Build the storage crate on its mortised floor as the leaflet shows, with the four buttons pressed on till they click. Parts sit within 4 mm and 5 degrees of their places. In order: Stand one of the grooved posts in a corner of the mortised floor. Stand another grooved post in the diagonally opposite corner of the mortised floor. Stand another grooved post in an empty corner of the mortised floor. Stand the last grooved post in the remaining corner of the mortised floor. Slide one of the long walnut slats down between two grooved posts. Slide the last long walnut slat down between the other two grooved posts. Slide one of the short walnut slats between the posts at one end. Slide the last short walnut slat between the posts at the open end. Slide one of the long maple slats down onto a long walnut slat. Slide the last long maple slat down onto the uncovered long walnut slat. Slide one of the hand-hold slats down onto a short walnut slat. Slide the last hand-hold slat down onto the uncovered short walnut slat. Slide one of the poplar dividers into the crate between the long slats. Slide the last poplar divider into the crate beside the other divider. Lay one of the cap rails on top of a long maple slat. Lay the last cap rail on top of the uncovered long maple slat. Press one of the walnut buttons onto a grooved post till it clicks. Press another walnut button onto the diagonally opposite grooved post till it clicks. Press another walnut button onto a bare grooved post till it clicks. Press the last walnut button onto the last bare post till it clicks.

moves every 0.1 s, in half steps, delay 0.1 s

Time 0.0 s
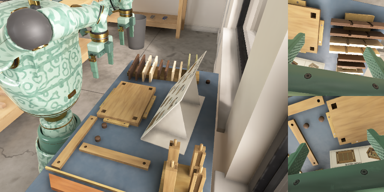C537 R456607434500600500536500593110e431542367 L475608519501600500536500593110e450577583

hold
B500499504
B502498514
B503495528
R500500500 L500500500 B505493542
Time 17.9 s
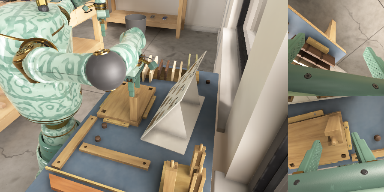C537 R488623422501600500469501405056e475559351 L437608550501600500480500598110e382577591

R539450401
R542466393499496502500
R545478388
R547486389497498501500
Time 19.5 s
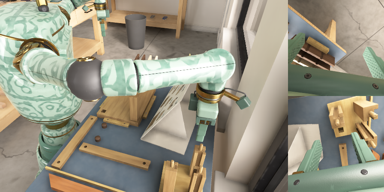C537 R541616355499600501477501403056e470561344 L437608550501600500480500598110e382577591

hold
hold
hold
R500512500
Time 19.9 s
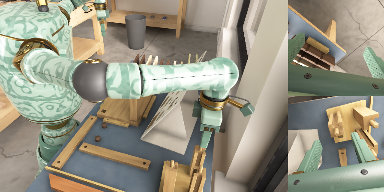C537 R542618354500600500477500403056e470562345 L437608550501600500480500598110e382577591

R500528500
R501550498
R499566497501500498500
R498570499
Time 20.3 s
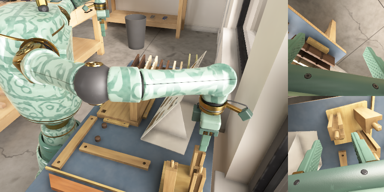C537 R542626354500600500477500403056e471566344 L437608550501600500480500598110e382577591

R498562499
R500548500
R500536500
R500526500
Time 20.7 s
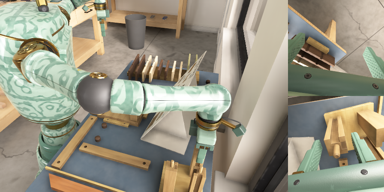C537 R542637354500600500477500403056e471570344 L437608550501600500480500598110e382577591

R498518499
R498508499
hold
hold
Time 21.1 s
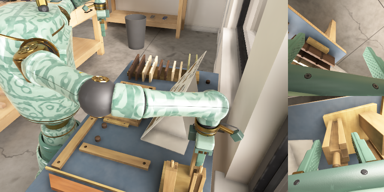C537 R542641354501600500477501403056e471572344 L437608550501600500480500598110e382577591

hold
R500500500500500500460
R500500500500500500460
R500498500500498500465
hold
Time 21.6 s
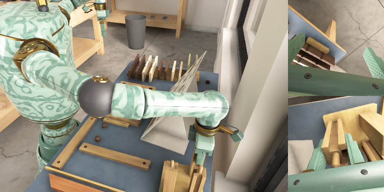C537 R542641354501600500477501403034e471572344 L437608550501600500480500598110e382577591

R500490500500500500500
R499476502
R499462502
R497454501
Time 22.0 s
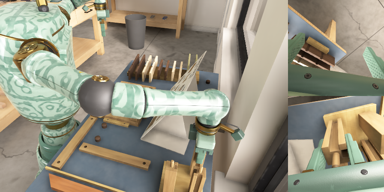C537 R542639354501600500478500403034e471571344 L437608550501600500480500598110e382577591

R489452502
R472458510
R450460522
R427452534e448478459
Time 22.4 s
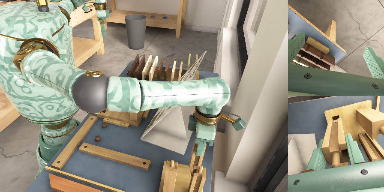C537 R539630355501600500478500403034e469567341 L437608550501600500480500598110e382577591

R413448541e442476457
R408446545e443484460
R408450549501502503500
R410450553
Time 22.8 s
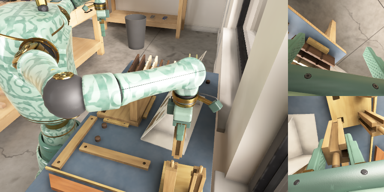C537 R521619364502600500478500403034e455563330 L437608550501600500480500598110e382578591

R410454556501502503500
R411456559
R413460563501502503500
R416462569
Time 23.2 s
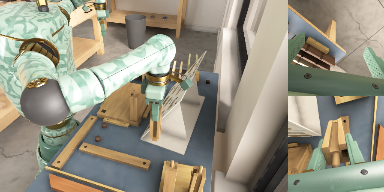C537 R505611374502600500477500403034e450563327 L437608550501600500480500598110e382578591

R420466577502502501500
R425470585
R431478591501502503500
R438486598e545456541
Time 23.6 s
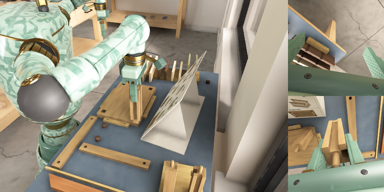C537 R488604389502600500475500403034e450560328 L437608550501600500480500598110e383578591

R448494605503502502500e552456551
R454500609
R462506609502502501500
R468510613502502501500
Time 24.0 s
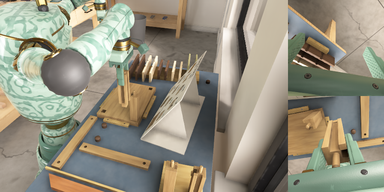C537 R476603412501600499474500404034e465550344 L437608550501600500480500598110e382577591

R474516615
R479518615503502502500
R483520616e555490616
R486522613502502501500e545494616
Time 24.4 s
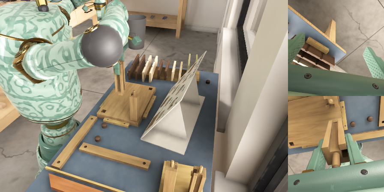C537 R472606434501600499472499404034e478547366 L437608550501600500480500598110e382577591

R487526614e538502616
R489526615503502499500
R490528613503502499500
R493528613
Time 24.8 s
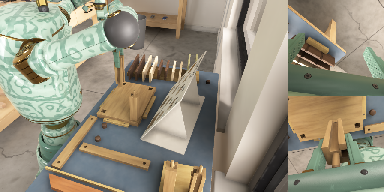C537 R469611457501600499471499404034e484548391 L437608550501600500480500598110e383578591

R491532612502502501500
R492534610
R494540607503502499500
R495548605
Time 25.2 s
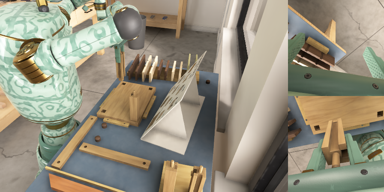C537 R468617477500600499470499405034e484551408 L437608550501600500480500598110e383578591

R495552588
R495556562
R498552535
R500538514
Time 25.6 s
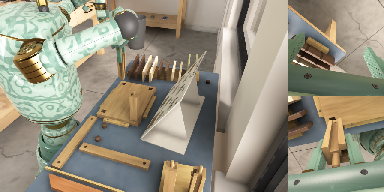C537 R468627494500600499469499405034e482559425 L437608550501600500480500598110e383578591

R499522504
hold
hold
hold
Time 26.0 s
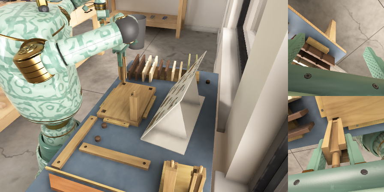C537 R468633496500600500469500405034e482562427 L437608550501600500480500598110e383578591

R498502499
R501506498
R502508497
R502508497
R499510497
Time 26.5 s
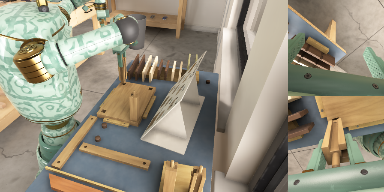C537 R468634496500600500469500405034e482563427 L437608550501600500480500598110e383578591

R498510499
R498510499
R500510500
R500510500
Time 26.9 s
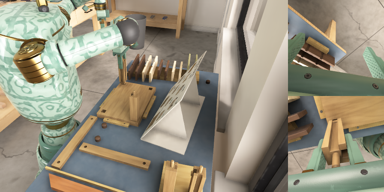C537 R468637496500600500469500405034e482565427 L437608550501600500480500598110e383578591

R498512499
R498510499
R498510499
R498510499
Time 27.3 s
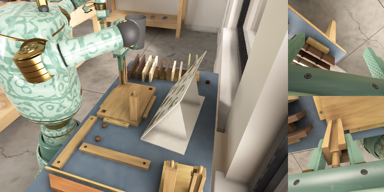C537 R468639496500600500469500405034e482566428 L437608550501600500480500598110e383578591

R498510499
R498508499
R498506499
R498504499
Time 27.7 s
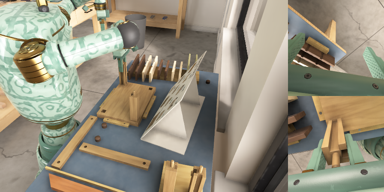C537 R468641496500600500469500405034e482567428 L437608550501600500480500598110e383578591

hold
hold
R500498500
hold
hold
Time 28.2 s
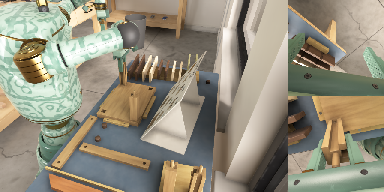C537 R468641496500600500469500405034e482567428 L437608550501600500480500598110e383578591

hold
R498500499501500498522
hold
R500500500500500500500
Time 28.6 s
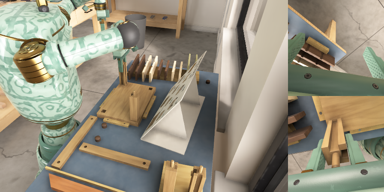C537 R468641496501600500469501405052e482567428 L437608550501600500480500598110e383578591

R500498500
hold
R498490499
R498478499
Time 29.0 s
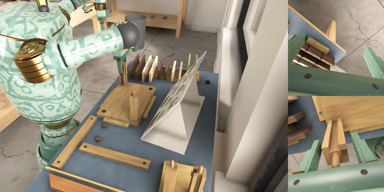C537 R468641496501600500469500405056e482567428 L437608550501600500480500598110e383578591

R498460499
R499446497
R503430492
R510416481
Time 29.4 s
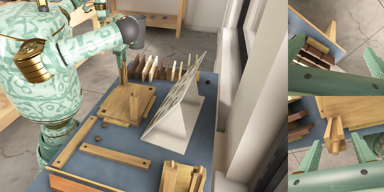C537 R468630495501600500469501405056e482560426 L437608550501600500480500598110e383578591

R521418457
R535432429
R543452409
R546468398
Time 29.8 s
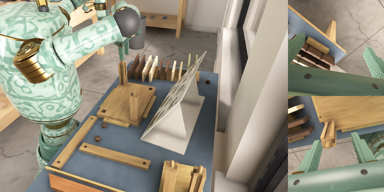C537 R473617485501600501469501405056e483553417 L437608550501600500480500598110e383578591

R546482394
R543490394
R546494391
R542496389
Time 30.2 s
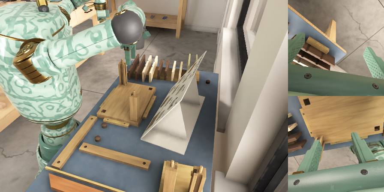C537 R483613464501600501470501405056e485549395 L437608550501600500480500598110e382578591

R538498388
R535496389
R533494388
R530492386497498501500
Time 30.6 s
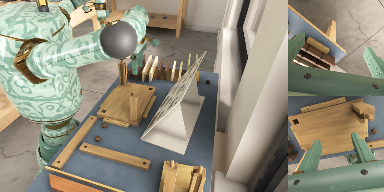C537 R492612438501600501470501405056e480550367 L437608550501600500480500598110e382578591

R526490385497496501500
R524490384
R526490385497498501500
R527488386497496501500
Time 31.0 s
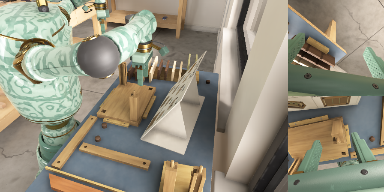C537 R496610418501600501471501404056e472551352 L437608550501600500480500598110e383578591

R530490386
R533492385497496501500
R537496386e452512454
R541498388497496501500
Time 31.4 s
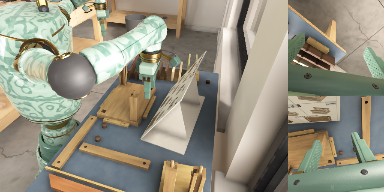C537 R503608395500600501474501403056e461555338 L437608550501600500480500598110e383578591

R544500390
R550504392498498499500
R553508394498498499500
R556510393
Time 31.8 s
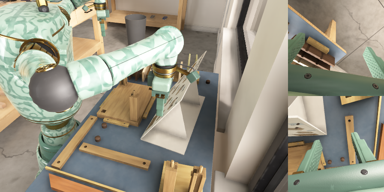C537 R512608373500600501476501403056e454558332 L437608550501600500480500598110e383578591

R558512397496498499500
R559516400
R561518401
R561522404
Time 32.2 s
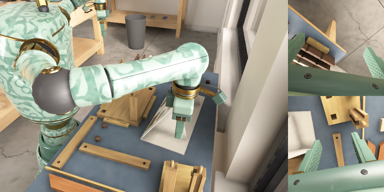C537 R524611353500600501477501403056e455560332 L437608550501600500480500598110e383578591

R556526415
R547528428
R532524452
R519522472
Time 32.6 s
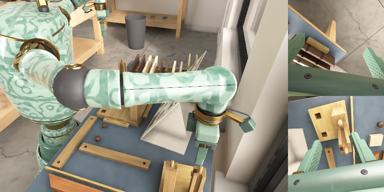C537 R535616337500600501477501403056e462561337 L437608550501600500480500598110e383578591

R509514487
hold
hold
R498500499
hold
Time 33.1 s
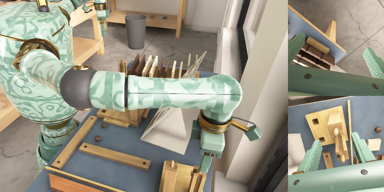C537 R537618335500600500477500403056e465562339 L437608550501600500480500598110e383578591

hold
R500512500500498500500
R500528500
R500550500502498501500
R500564500503498499500
